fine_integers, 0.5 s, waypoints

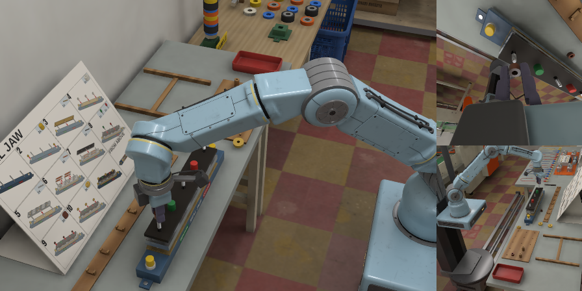R 611 306 141, 0 0 -100, 71 -71 0, 17. Base. Camera 238 989 1003, 25 -71 -66, -94 -33 0
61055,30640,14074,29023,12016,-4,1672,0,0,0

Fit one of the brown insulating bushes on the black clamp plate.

61155,30684,13239,29021,12016,-5,945,1,28,-1
